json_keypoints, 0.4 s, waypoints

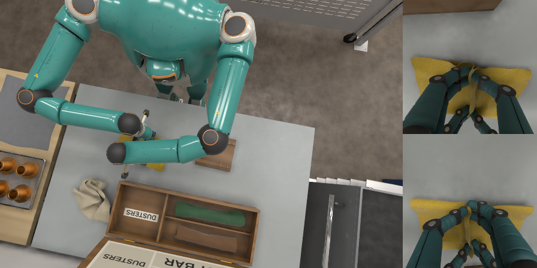R 358 -48 867, 0 0 -100, 9 100 0, 0, tips 0 -11 144, 12 4 147, -12 3 146. L 457 -56 868, 1 1 -100, -10 -100 -1, 0, tips 0 11 145, 12 -5 146, -12 -5 146. Base. Camera 462 205 1804, -16 -3 -99, -20 98 0
{"right": {"points": [358.4, -48.0, 987.4, 357.1, -57.9, 867.4, 358.9, -38.0, 867.4], "thumb": [0.0, -11.5, 144.2], "index": [11.5, 3.9, 147.4], "middle": [-11.5, 2.9, 145.9]}, "left": {"points": [456.3, -56.6, 987.9, 455.9, -65.7, 867.8, 457.8, -45.8, 867.9], "thumb": [0.0, 11.4, 145.0], "index": [11.5, -5.3, 146.0], "middle": [-11.5, -4.9, 146.3]}, "base": [0.0, 0.0, 0.000]}

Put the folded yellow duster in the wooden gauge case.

{"right": {"points": [357.7, -48.1, 986.4, 355.8, -57.9, 866.4, 357.7, -38.0, 866.4], "thumb": [0.0, 13.2, 130.9], "index": [11.5, -18.9, 134.6], "middle": [-11.5, -15.6, 135.8]}, "left": {"points": [456.6, -56.7, 985.7, 455.8, -65.9, 865.6, 457.7, -46.0, 865.7], "thumb": [0.0, -14.0, 130.5], "index": [11.5, 13.8, 135.4], "middle": [-11.5, 15.2, 135.6]}, "base": [0.1, 0.1, 0.000]}
